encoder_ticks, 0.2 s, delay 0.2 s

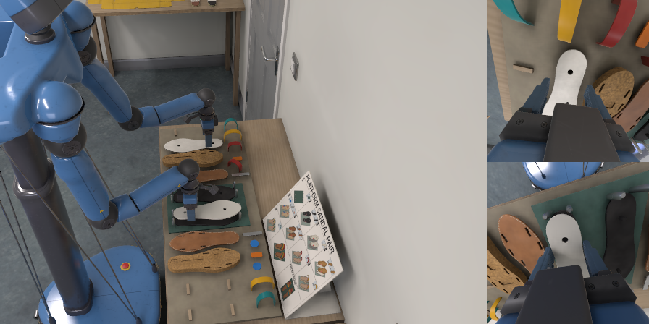R joints -26 2 102 0 -103 -151, 409 -57 71, 0 0 -100, 6 100 0, 59. L joints 18 15 82 0 -97 -15, 507 357 57, 0 0 -100, 7 -100 0, 69. Torso joints 776. Base. Camera 378 -1263 1526, 13 70 -70, 99 -14 4
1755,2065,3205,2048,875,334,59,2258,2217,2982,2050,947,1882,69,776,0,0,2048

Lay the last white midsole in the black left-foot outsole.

1756,2061,3147,2048,937,334,49,2258,2219,2933,2050,994,1888,29,776,0,0,2048
